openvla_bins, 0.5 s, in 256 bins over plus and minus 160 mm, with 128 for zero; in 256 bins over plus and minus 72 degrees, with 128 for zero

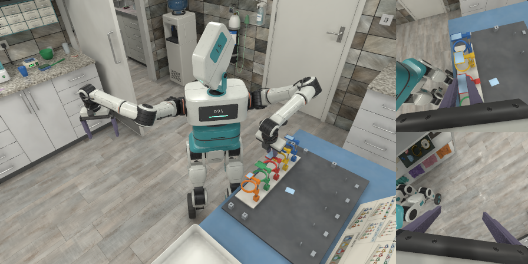R -490 15 1337, 5 77 64, -100 9 -3, 128. L 364 100 1259, 29 46 84, 71 49 -51, 26. Base. Camera 1079, -5 -77 -64

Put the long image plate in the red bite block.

128 128 128 128 128 128 255 128 128 129 121 133 123 2 128 128 128
